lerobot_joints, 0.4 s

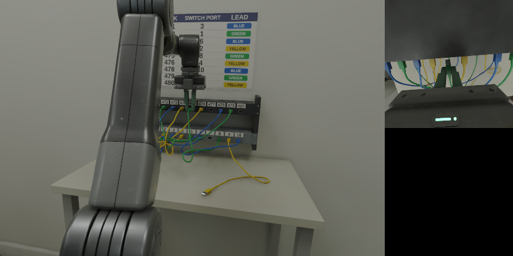R joints -28 36 51 -1 87 8, 622 222 1022, 11 4 -99, 34 -94 0, 12. Torso joints 312. Base. Camera -145 -244 1144, 84 50 -22, 51 -86 3
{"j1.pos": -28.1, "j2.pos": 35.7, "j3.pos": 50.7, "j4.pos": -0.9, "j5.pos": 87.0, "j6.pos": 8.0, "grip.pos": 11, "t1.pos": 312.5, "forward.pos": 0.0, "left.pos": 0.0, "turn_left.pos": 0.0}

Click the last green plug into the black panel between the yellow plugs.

{"j1.pos": -27.8, "j2.pos": 36.7, "j3.pos": 49.1, "j4.pos": -0.9, "j5.pos": 87.1, "j6.pos": 8.2, "grip.pos": 0, "t1.pos": 312.5, "forward.pos": 0.2, "left.pos": 0.0, "turn_left.pos": 0.0}
